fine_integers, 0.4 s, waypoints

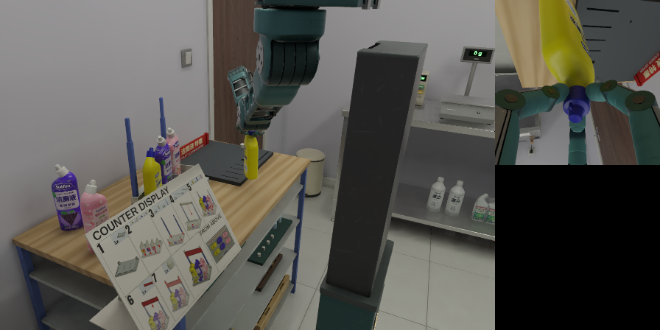R 412 -527 255, 26 -51 -82, 88 -22 42, 22, tips 0 -19 151, 16 9 152, -18 10 152. Base. Camera -188 693 718, 41 -82 -41, -89 -46 2
41152,-52728,25488,20791,14579,-1102,2214,0,-1900,15138,1608,929,15189,-1779,1027,15175,0,0,0

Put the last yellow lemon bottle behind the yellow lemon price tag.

43124,-50173,27337,18248,17594,64,719,0,957,13372,-1956,-1051,12303,1730,-978,12382,-10,0,3
